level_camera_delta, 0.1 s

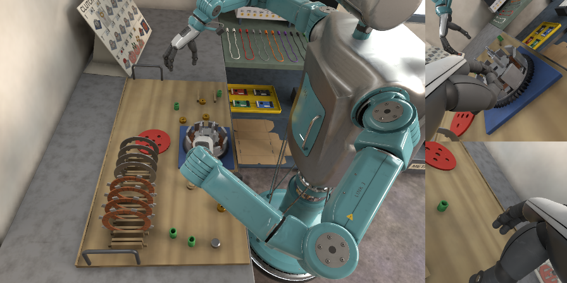R -65 581 945, 0 100 0, -89 0 -46, 79, tips 15 0 124, 24 94 125, 6 94 125. L 23 637 530, -1 97 24, 3 24 -97, 0, tips 33 -78 94, 29 -110 122, 5 -40 64. Base. Camera 1552, 6 72 69, 100 -8 0

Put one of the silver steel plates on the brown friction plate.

R500500500500500500501t500500500i500500500m500500500 L500497500t500500501i500500500m500500500 B500500500
